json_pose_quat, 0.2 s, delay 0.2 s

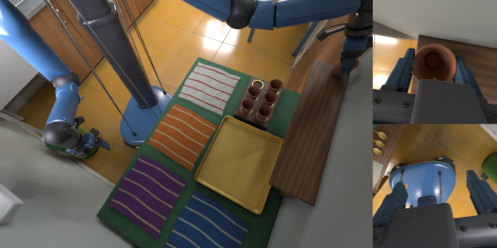R 428 -170 81, 0 0 -100, 0 -100 0, 94. L 461 835 270, 29 29 -91, 71 -70 0, 60. Base. Camera 727 216 796, -38 3 -92, 27 96 -8
{"right": {"position": [0.428, -0.170, 0.081], "rotation": [0.000, 1.000, 0.000, 0.000], "gripper": 0.094}, "left": {"position": [0.461, 0.835, 0.270], "rotation": [0.081, -0.902, -0.378, -0.192], "gripper": 0.060}, "base": [0.000, 0.000, 0.000]}

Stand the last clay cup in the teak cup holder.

{"left": {"position": [0.442, 0.815, 0.290], "rotation": [0.080, -0.907, -0.362, -0.199], "gripper": 0.055}}
